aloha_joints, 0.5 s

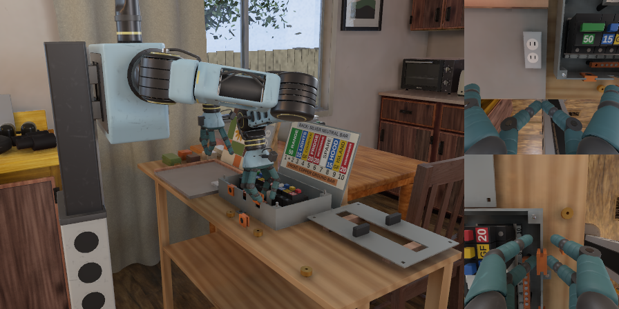R joints 82 31 -107 114 -108 87 80, 369 -117 78, 3 -24 -97, -99 -13 0, 26, tips 19 -21 131, 19 21 131, -19 13 129, -19 -13 130. L joints 81 60 -94 135 -102 85 -8, 335 173 147, 0 0 -100, 12 -99 0, 112, tips 19 92 115, 19 -91 116, -19 -7 130, -19 7 130. Torso joints 745. Base. Camera -147 -1078 497, 39 88 -26, 91 -41 -2
[1.410, 1.047, -1.640, 2.352, -1.778, 1.476, -0.133, 1.00, 0.019, 0.092, 0.115, 0.019, -0.091, 0.116, -0.019, -0.007, 0.130, -0.019, 0.007, 0.130, 1.432, 0.535, -1.875, 1.987, -1.885, 1.519, 1.390, 0.23, 0.019, -0.021, 0.131, 0.019, 0.021, 0.131, -0.019, 0.013, 0.129, -0.019, -0.013, 0.130, 0.745, 0.000, 0.000, 0.000]

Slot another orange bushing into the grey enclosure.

[1.409, 1.047, -1.640, 2.351, -1.779, 1.475, -0.134, 1.00, 0.019, 0.092, 0.116, 0.019, -0.092, 0.115, -0.019, -0.004, 0.129, -0.019, 0.004, 0.129, 1.397, 0.514, -1.899, 1.949, -1.922, 1.490, 1.391, 0.23, 0.019, -0.021, 0.131, 0.019, 0.021, 0.131, -0.019, -0.003, 0.122, -0.019, 0.004, 0.122, 0.745, 0.000, 0.000, 0.000]
